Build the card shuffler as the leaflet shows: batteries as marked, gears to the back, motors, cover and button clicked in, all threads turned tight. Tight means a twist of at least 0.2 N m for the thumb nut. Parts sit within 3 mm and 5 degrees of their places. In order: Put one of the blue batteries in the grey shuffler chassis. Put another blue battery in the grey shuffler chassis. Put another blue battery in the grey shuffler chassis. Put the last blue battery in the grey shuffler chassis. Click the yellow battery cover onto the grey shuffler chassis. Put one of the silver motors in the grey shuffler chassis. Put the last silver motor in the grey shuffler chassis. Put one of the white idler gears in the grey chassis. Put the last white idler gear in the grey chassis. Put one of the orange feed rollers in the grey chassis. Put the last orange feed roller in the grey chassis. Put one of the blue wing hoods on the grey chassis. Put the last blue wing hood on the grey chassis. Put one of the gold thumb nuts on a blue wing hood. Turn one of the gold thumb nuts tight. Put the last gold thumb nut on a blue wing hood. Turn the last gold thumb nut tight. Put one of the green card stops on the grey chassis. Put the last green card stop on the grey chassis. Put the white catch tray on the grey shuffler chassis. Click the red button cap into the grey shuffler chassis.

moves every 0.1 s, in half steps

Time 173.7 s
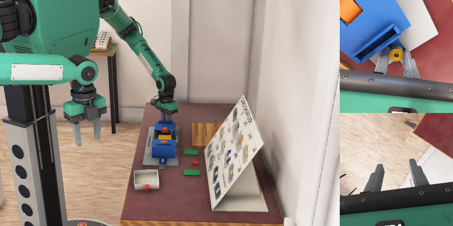C524 R442644524500600500578500563050e367568473 L496718704500600500442500581025e446617768

L496498502500616500500
L496498502500614500500
L496498502500612500500
L496498502500614500500
L496498502500614500500
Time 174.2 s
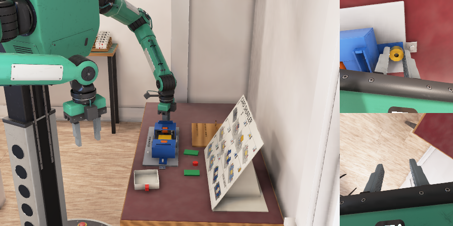C524 R442644524500600500578500563050e367568473 L496718704500600500541500591025e460607770

L496498502500616500500
L496498502502614499500
L496498502502612499500
L497498503500612500500
L497498503500614500500
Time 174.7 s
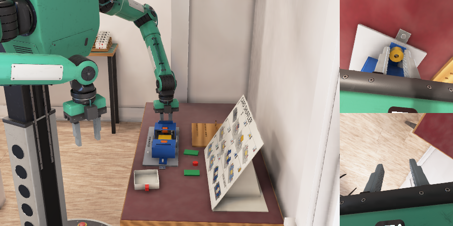C524 R442644524500600500578500563050e367568473 L496718704499600500599501512026e468602769

L498498501499616498500
L497498499499614498500
L497498499502614499500
L497498499502590499500
L498498501500548500500
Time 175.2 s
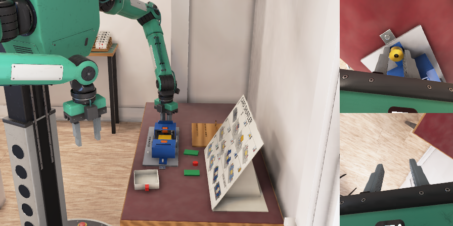C524 R442644524500600500578500563050e367568473 L496718704500600500570500429026e472599768

hold
hold
L498498501500544500500
L498498501500588500500
L498498501500604500500
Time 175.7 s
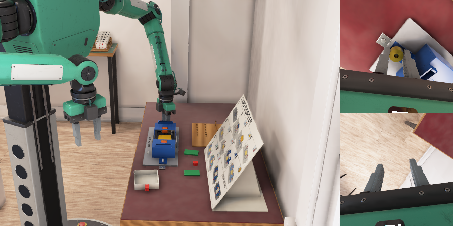C524 R442644524500600500578500563050e367568473 L496718704499600500536500407026e474598767

L498498501499600498500
L498498501499568498500
hold
hold
hold
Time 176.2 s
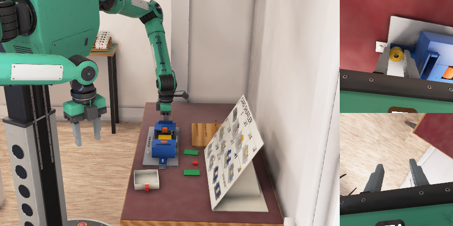C524 R442644524500600500578500563050e367568473 L496718704500600500497500400025e475597767

L498498501500500500510
L498498501500500500506
hold
hold
L498488501
